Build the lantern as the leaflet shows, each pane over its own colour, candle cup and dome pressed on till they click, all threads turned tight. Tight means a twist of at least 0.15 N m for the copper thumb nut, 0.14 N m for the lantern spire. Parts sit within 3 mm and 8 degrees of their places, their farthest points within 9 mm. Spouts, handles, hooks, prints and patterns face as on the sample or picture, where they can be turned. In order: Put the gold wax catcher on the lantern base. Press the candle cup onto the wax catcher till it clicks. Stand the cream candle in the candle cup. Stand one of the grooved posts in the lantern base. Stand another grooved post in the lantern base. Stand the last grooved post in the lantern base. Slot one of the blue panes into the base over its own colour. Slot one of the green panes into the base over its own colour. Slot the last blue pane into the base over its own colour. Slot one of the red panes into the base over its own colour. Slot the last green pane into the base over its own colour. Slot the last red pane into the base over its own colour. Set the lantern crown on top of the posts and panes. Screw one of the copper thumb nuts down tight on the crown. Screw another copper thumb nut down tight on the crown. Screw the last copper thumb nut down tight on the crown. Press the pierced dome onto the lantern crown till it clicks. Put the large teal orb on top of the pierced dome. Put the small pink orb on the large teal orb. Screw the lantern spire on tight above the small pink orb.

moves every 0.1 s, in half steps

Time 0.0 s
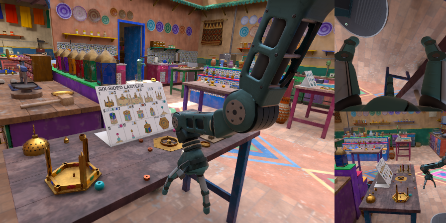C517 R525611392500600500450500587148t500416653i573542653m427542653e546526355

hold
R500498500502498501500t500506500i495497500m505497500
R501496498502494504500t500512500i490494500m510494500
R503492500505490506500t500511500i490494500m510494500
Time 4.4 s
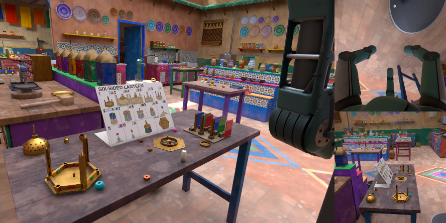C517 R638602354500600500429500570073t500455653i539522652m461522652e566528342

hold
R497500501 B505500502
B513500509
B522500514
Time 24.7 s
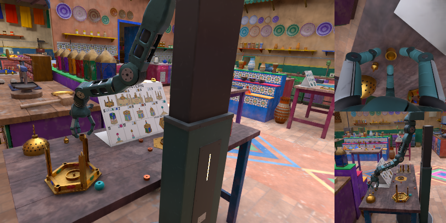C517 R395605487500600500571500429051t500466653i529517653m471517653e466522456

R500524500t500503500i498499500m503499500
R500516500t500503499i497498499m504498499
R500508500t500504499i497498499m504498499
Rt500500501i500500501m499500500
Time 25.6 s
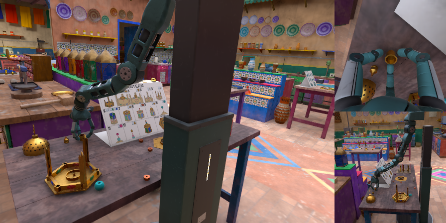C517 R395608487500600500571500429038t500474653i524514653m476514652e464521456

Rt500506500i495497500m504498500
Rt500506500i495497500m504498500
Rt500506500i495497500m504497500
Rt500506500i495497500m504498500
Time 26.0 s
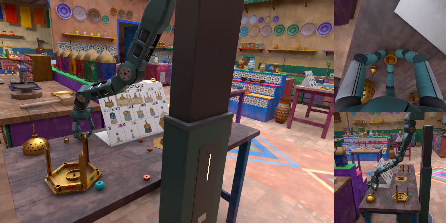C517 R395608487500600500571500429027t500480653i519511653m480511653e464521456

Rt500500499i500500499m504497500
Rt500506497i493496496m506496497
Rt500514493i482490490m516491491
Rt500517492i479488489m519489489
hold
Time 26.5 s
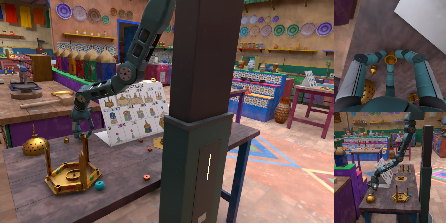C517 R395608487500600500571500429024t500481652i518510652m482510652e464521456

hold
hold
R500488500500502500500
R499474496
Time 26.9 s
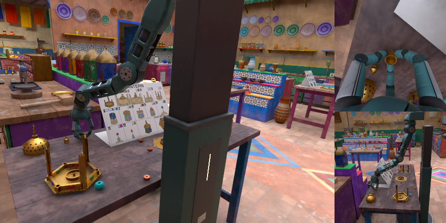C517 R395606487500600500570500429023t500481652i518510652m482510652e464521456

R497458476500506500500
R495444450500510500500
R493440428501512499500t500517492i478487487m520488488
R492440412500512500500t500519490i476486485m523487486
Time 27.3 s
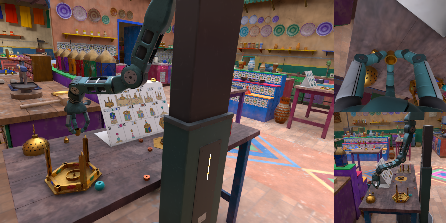C517 R394595476500600500565500424023t500481652i518510652m482510652e468524451

R495444404500512500500t500521489i473484483m525486484
R500448402500514500500
R507452401499514499500
R512454401499512499500i474484483m525486484
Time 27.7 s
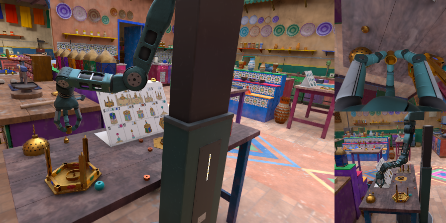C517 R394584455499600501557501418023t500482652i518510652m482510652e471525444

R520458400497512500500
R527464399499512501500
R534468398499514501500
R541474400499514501500
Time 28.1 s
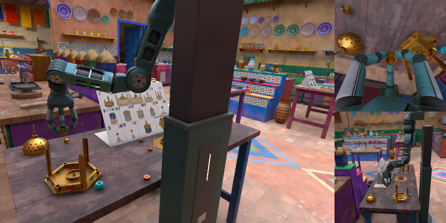C517 R400576433498600500549501413023t500482652i518510652m482510652e473525438

R548480404497512500500
R555488406496512501500
R562496410496512504500
R566508418496514504500
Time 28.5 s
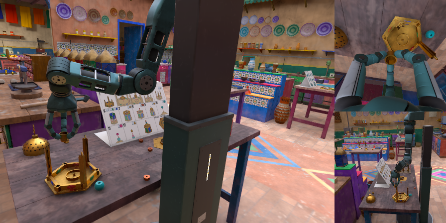C517 R411574416495600499542501409023t500482652i518510652m482510652e477526434

R552542438497514500500
R533578462500514494500
R513594482500512492500
R503590494500512492500
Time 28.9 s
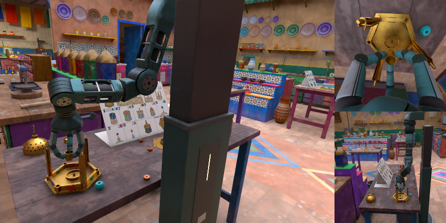C517 R419590406498600499532500405023t500482652i518510652m482510652e478525430

R500568500500508494500
R500542500500504497500
R500518500
hold
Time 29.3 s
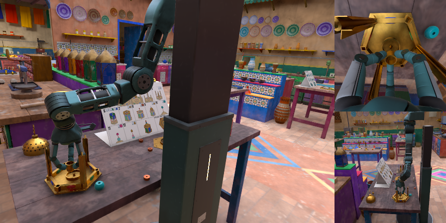C517 R419598406500600500529500404023t500482652i518510652m482510652e475524428

R501498501500500500500
hold
R500500500
R504506504
